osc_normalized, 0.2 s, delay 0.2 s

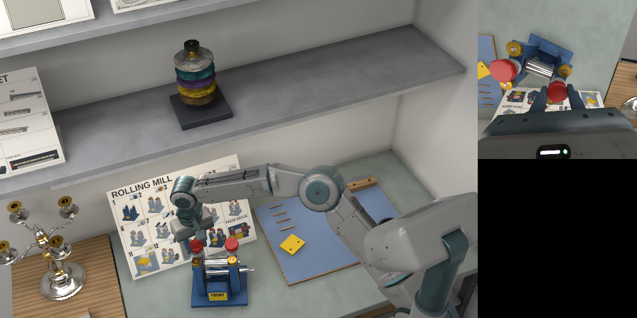R 527 429 199, 1 0 -100, -16 99 0, 39. Base. Camera -442 553 1417, 71 -20 -68, -33 -94 -6

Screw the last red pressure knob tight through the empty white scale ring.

[0.000, -0.002, -0.001, 0.014, -0.002, -0.655, 0.48, 0.000, 0.000, 0.000]
